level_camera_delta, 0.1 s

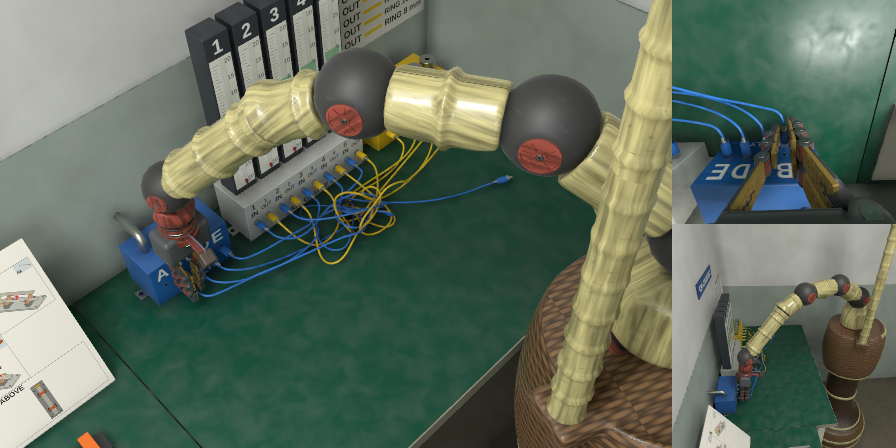R -336 1128 889, -6 100 7, -71 0 -70, 12. Base. Camera 1186, -5 74 67, 100 6 0

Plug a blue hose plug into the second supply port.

R498499503499500500488 B500500500
